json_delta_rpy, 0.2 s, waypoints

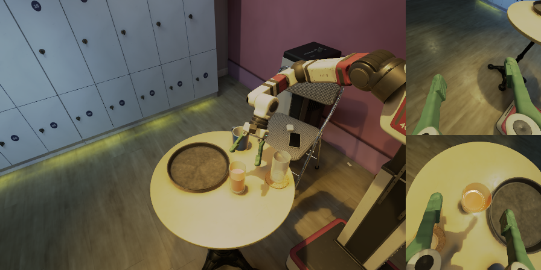R 400 -363 956, 59 21 -78, 33 -94 -1, 100. L 480 296 919, 61 -62 -50, -56 -78 28, 100. Camera 785 139 1620, -31 -69 -66, -88 47 -8

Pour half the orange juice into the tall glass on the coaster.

{"right": {"position": {"x": 6.1, "y": -2.8, "z": -3.0}, "rotation": {"roll": -0.4, "pitch": -0.6, "yaw": -1.6}}, "left": {"position": {"x": -0.3, "y": -0.3, "z": 0.2}, "rotation": {"roll": -0.1, "pitch": -0.1, "yaw": 0.0}}}
